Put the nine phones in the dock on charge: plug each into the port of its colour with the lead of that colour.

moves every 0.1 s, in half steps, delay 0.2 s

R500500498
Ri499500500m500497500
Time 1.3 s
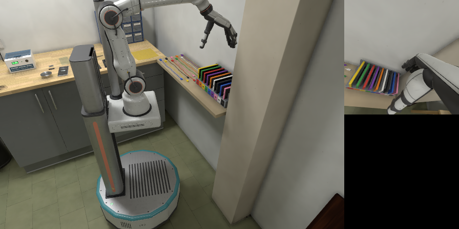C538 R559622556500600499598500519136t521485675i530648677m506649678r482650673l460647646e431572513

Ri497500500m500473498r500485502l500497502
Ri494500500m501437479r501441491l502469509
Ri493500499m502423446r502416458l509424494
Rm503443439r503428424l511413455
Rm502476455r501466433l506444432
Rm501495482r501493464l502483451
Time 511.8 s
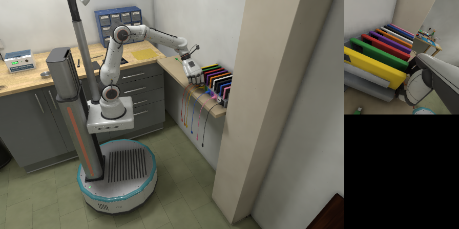C538 R543705587521598507541498409001t524551656i526581658m509564589r486561579l469559572e426609566

hold
Rt505524487i505476484
R500498502t505520489i504479487
R498498500t504518490i503481488
R494496498t504517491i504483489
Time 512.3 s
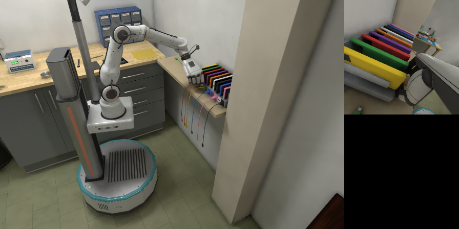C538 R543705588521598507541498409001t524550656i525581658m509564589r486561579l469559572e426609566

R492494497t503515492i501484490
R494492498500496500500t501514493i494487492
R483496491t501513493i497487492
R477492486t501513493
R473490486
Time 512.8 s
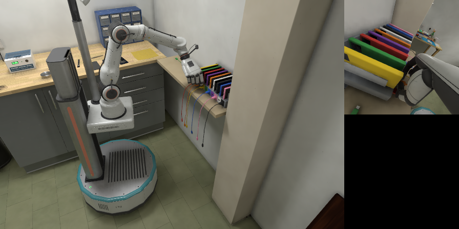C538 R541704587521598507541498409001t524550656i527580658m509564589r486561579l469559572e425608565

R473490486
R479492490t501513493
R485494491
R492496495
Rt501513493i503488493
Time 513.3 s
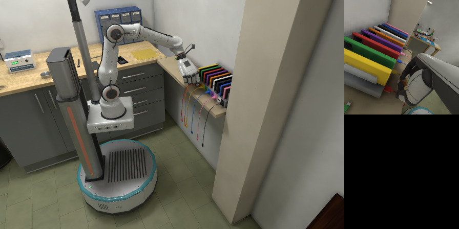C538 R535702584521598508541498409001t524550656i526580658m509564589r486561579l469559572e419606562

hold
Rt500513493
hold
hold
hold
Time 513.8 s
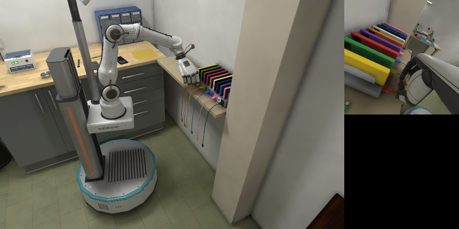C538 R535702583520598507541498409001t523550655i527580658m509564589r486561579l469559572e418606562

hold
hold
hold
hold
hold
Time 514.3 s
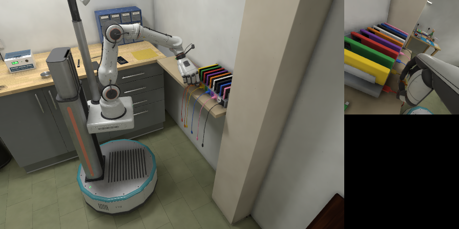C538 R535702583520598507541498409001t521550655i527580658m509564589r486561579l469559572e418606562

hold
hold
hold
Rt501512494
hold
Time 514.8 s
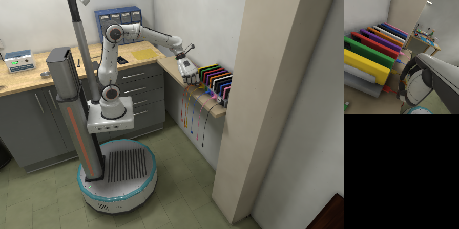C538 R535702583520598507541498409001t521550655i527580658m509564589r486561579l469559572e418606562

hold
R496498498
R494494497
R489488493t501511495i501489494
R483482491
R473472486498500502500
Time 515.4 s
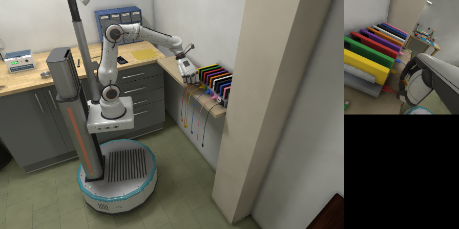C538 R534702583520598507541498409001t521550655i527580658m509564589r486561579l469559572e417606561

R464460483496498502500
R458446479496496502500
R454436480494496504500
R457422483494492504500
R459408489494490504500
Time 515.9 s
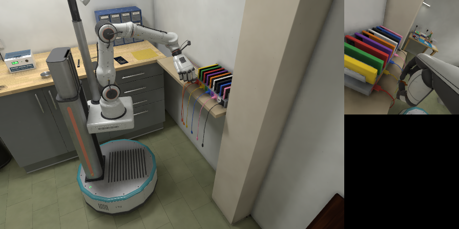C538 R527693579520598506543497410001t521550655i527580658m509564589r486561579l469559572e408604557

R466398497496488504500
R472388504498484502500
R479382512498480502500
R483374515498480502500
R486376519500480502500
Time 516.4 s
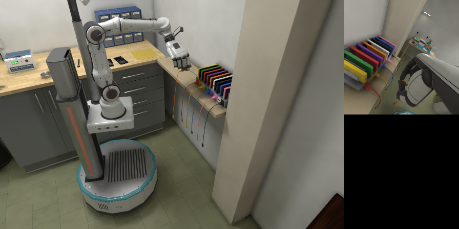C538 R516668577517598504552494415001t521550655i527580658m509564589r486561579l469559572e395604550

R486374519500478500500
R486374519500478500500
R488378519500478500500
R492388523500478500500
R494402529502476500500
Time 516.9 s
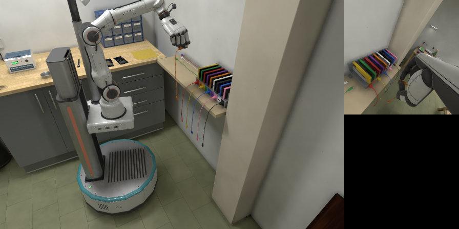C538 R512634582516599506567494426001t521550655i527580658m509564589r486561579l469559572e392604548

R501422534502474500500
R505440538500474500500
R512462543500472500500
R516480549502470500500
R520492553502470500500
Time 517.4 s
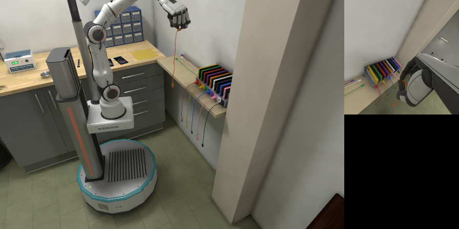C538 R510610590514599509582494443001t521550655i527580658m509564589r486561579l469559572e398603551

R521498555502470498500
R521500555502470498500
R521498555502470498500
R522500554502470500500
R522500554504470500500
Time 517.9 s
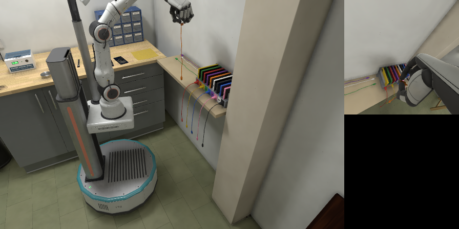C538 R515608605510599511594494468001t521550655i527580658m509564589r486561579l469559572e404604555

R522500554504470498500
R520498553504470498500
R518498551502472498500
R518500547502474500500
R515500539502478500500
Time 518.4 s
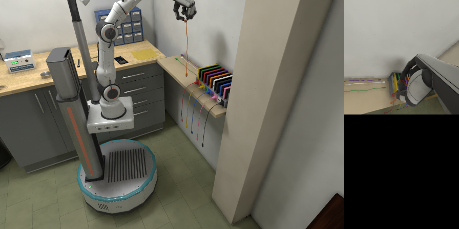C538 R520608620506599514600494495001t521550655i527580658m509564589r486561579l469559572e411605560

R512500529504484500500
R508498519504488498500
R505498510
R502498502502498500500
hold
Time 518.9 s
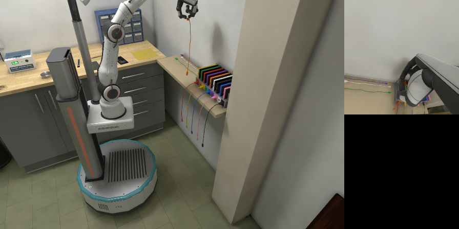C538 R523608630504599515599494514001t521550655i527580658m509564589r486561579l469559572e418606564

hold
hold
hold
hold
hold
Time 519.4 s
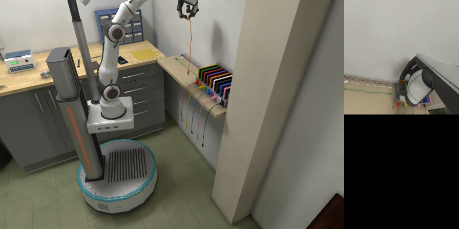C538 R524608631504599515599494514001t521550655i527580658m509564589r486561579l469559572e419606565

hold
hold
hold
hold
hold
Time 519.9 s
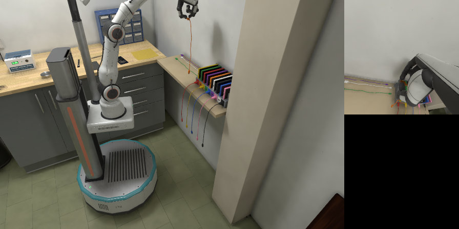C538 R524608631504599516599494514001t521550655i527580658m509564589r486561579l469559572e419606565

R498502498
R496504498
R496510498500498500500
R496516498
R496524498500496498500
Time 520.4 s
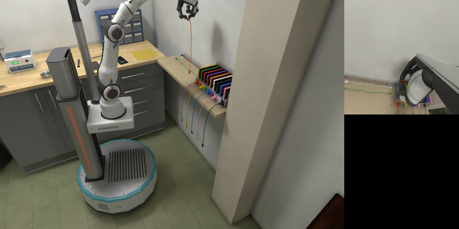C538 R523608631504599516599494514001t521550655i527580658m509564589r486561579l469559572e418606564

R494528498
R494532498500496500500
R494532500500496500500
R494534502500496500500
R492534505500496500500
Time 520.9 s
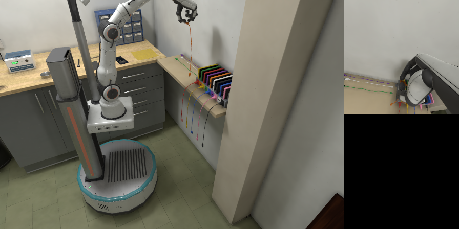C538 R522615631504599515598494518001t521550655i527580658m509564589r486561579l469559572e413605561

R491536509500494500500
R491536513502494500500
R490540519502494500500
R486546527500492500500
R483554538500490500500
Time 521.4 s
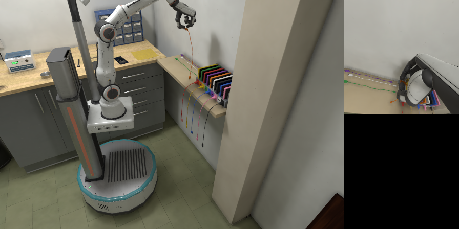C538 R521626633503599516597494523001t521550655i527580658m509564589r486561579l469559572e409604558

R481558542500490500500
R480564550500490500500
R479570558502490500500
R473574564502490500500
R471574567502492498500
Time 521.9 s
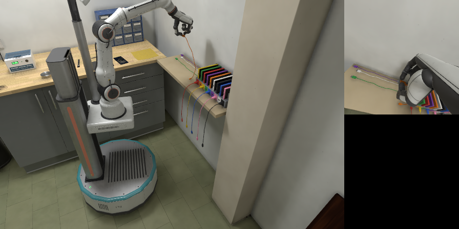C538 R516641644501599515595494531001t521550655i527580658m509564589r486561579l469559572e407604558

R468578571502494500500
R466580575502494500500
R466582579500494500500
R464582581
R464584581502496500500
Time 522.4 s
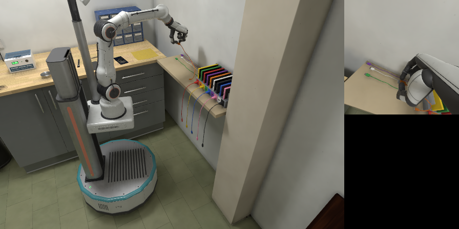C538 R508662663500599515592494538001t521550655i527580658m509564589r486561579l469559572e409604562

R462582581
R464582579502496500500
R466580577502496500500
R468576573502496500500
R469568565
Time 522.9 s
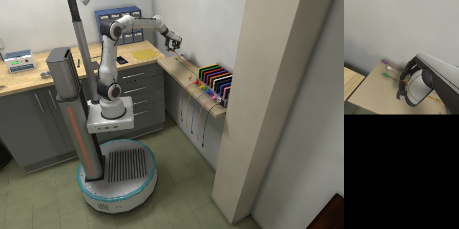C538 R498685686499599515591494542001t521550655i527580658m509564589r486561579l469559572e414607573

R474558554502498500500
R480550546
R487538533
R490532521
R493522511
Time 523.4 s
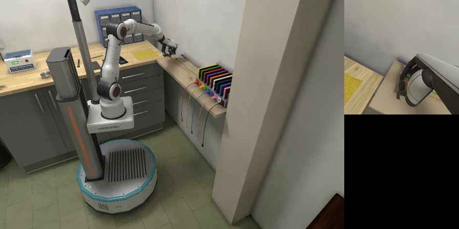C538 R490703703499599514589495544001t521550655i527580658m509564589r486561579l469559572e418612587

R496514504
R498506500
R500504498502500500500
hold
hold
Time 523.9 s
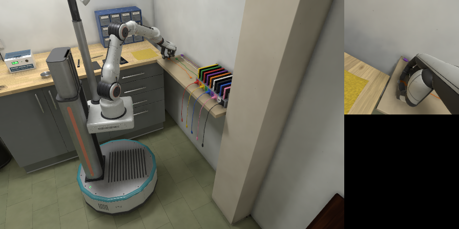C538 R489709706499599515589494544001t521550655i527580658m509564589r486561579l469559572e419614590

hold
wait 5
R500498498t501505497i501495497
Rt500501500i500499500
Rt500499500i500501500
Rt500498500i500502500
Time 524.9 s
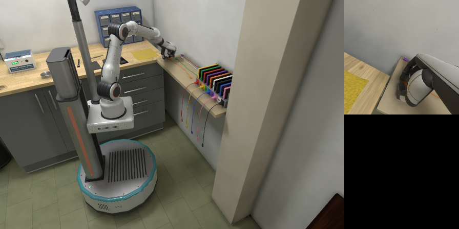C538 R489709706499599516589494544001t521550655i527580658m509564589r486561579l469559572e419614590

Rt500497500i500503500
Rt501494500i499507500m500499505r500499502l500499502
Rt502492499i498510499m500498510r500500505l501497508
Rt503495499m500498512r500498506l500498505
Rm500499510r500497510l502497505
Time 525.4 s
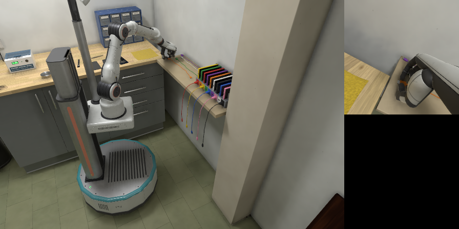C538 R489709706499599516589494544006t521547656i527584658m509564590r486561580l469559572e419614590

Ri499501500m500500506l501498504
Rm500500504r500498506
Rr500500503
Rr500500502l501500502
Rl501500502
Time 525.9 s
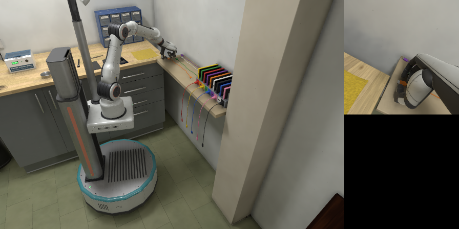C538 R489709706499599516589494544014t524541654i524592657m509561604r486557591l470555581e419614590

hold
Rl500501502
R500500498l500501501
hold
R500498498
R498492498
R500488498
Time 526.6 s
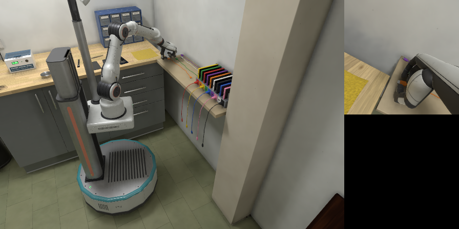C538 R489710706499599516589494544014t524542655i524592657m509561605r486557593l470555584e419614590

R502484498
R510482495
R522480494
R534484493
R544488492500498500500
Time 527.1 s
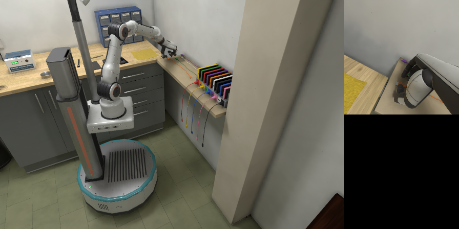C538 R491707706499599516589494544014t524542655i524592657m509561605r486557593l470555584e419614590

R547494490
R544496492
R534500493500500500500
R524500494
R514498495
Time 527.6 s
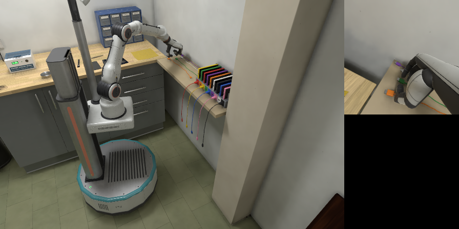C538 R502705705498599515589495545014t524542655i524592657m509561605r486557593l470555584e424616591

R504496498502500500500
hold
hold
hold
hold
R502504496i500499500
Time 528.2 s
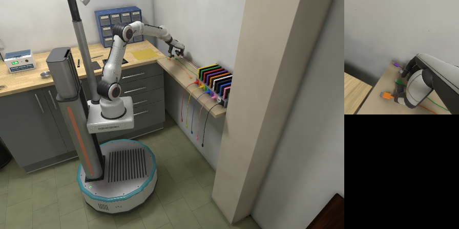C538 R505705705498599516589495545014t524542655i524592657m509561605r486557593l470555584e425617591

R508514495t501503499i501496499m500501499r500500499l500500499
R511522493t500502500i500497500m500501501r500500501l501500500
R510522495500502500500i500498499m500501500r500499500
R504516496t501505499i501495498m500500497r500500497l501501498
R500508498t500499500i500499500m500500501r499500500l500500501
R500502496t500502499i500496499m500500499r500500499l500500499
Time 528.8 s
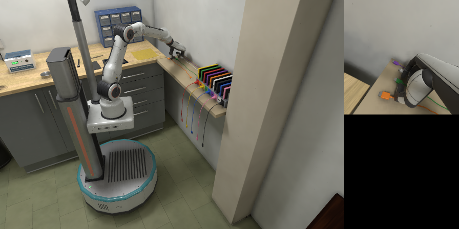C538 R507710704498599515589495545011t524544654i525589657m509562605r486557594l470555584e427618592

Rt500499501i500502501m500500503r500500502l500499502
Ri500501501
hold
Rt500505500i500496500
Ri500495500
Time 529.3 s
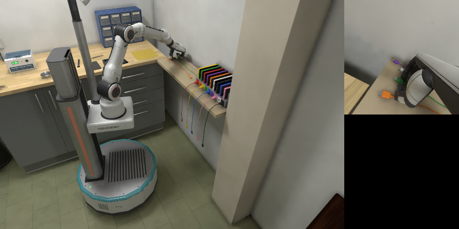C538 R507711704498599516589495544008t524545654i525588656m509562605r486557594l470555585e427618593

Ri501495500
Rt500503500i501495500
Ri501495500
Rt500498500i500499500
Rt500502499i500495498m500500498r500500499l500501499
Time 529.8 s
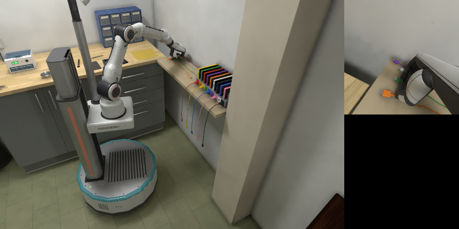C538 R507711704498599515589495544001t525550655i526583657m509562606r486557594l470555585e427618593

Rt500504498m500500496r500501496l501501497
R498496498m500499495r500500496l501500496
R498492498i501496498m500500496r500500496l501501496
R498486498i501495498m500500496r500501497l500501497
R498480498t501505498m500501497r500501497l500501497
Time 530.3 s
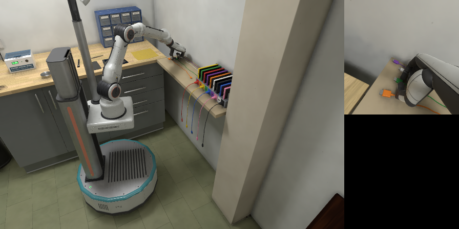C538 R507711704498599515589495544001t524549655i526581657m509562602r486558591l470556582e427618593

R500478498t501506497i501494497m500500496r500501497l500501497
R500484498t501507497m500501496r499501497
Rt501508497i501493496r499501497l500501498
Ri501492496m500501497r499501497l500501498
hold
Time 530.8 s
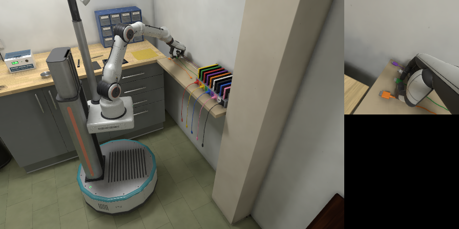C538 R507707704498599516589495544001t524549655i526581657m509562596r486558586l469557577e426618592

Rt501510496i502491496m500500497r500501497l501500498
hold
R498496498t501511495i502490495m500501497r500501497l500501498
R498492498
R498486498m500501498r500502498l500501498
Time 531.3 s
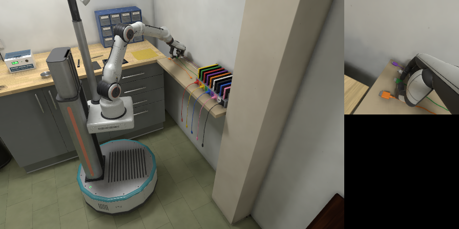C538 R507707704498599516589495544001t524549655i526580657m509563592r486559582l469558575e426618592

R500478496
R499466492500502500500
R499452488500506500500
R497436486500508500500
R497420482500510500500
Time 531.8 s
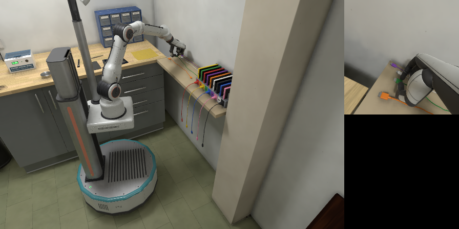C538 R507703703498599516590495544001t524550655i526580657m509564589r486561580l469560572e426617591

R498406478498512500500
R498394474498514500500
R498380470500516500500
R497364466500518498500
R499356462498520500500
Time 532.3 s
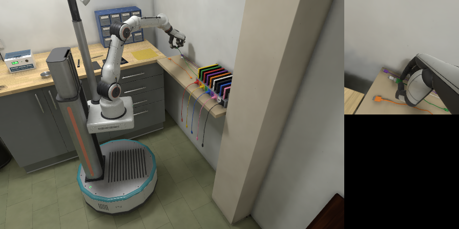C538 R507681698500599516594495534001t524550655i526580657m509564589r486561580l469560572e422613586

R499352458498524500500
R498360452498526500500
R493370444498526500500
R495386434498526500500
R494400422498530500500
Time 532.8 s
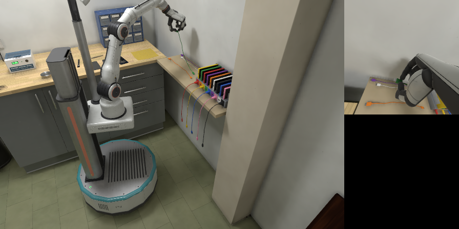C538 R508644688504599516599494514001t524550655i526580657m509564589r486561580l469560572e420612584

R493414410496532500500
R492428402496534502500
R491446392498536502500
R490460378498538500500
R487474367496540500500
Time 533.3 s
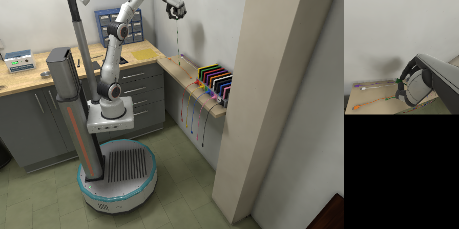C538 R507618667509598515599494485001t524550655i526580657m509564589r486561580l469560572e420611583

R487488361496542502500
R491504360496542502500
R497516362496540502500
R503528367496538502500
R510540373496536502500
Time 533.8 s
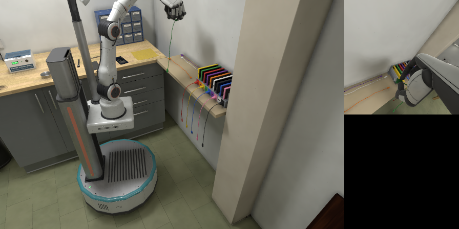C538 R505612632514598512587494451001t524550655i526580657m509564589r486561580l469560572e411605567

R514556380496534502500
R521568388496532500500
R528580395496528500500
R534592401496526500500
R541604412498524500500
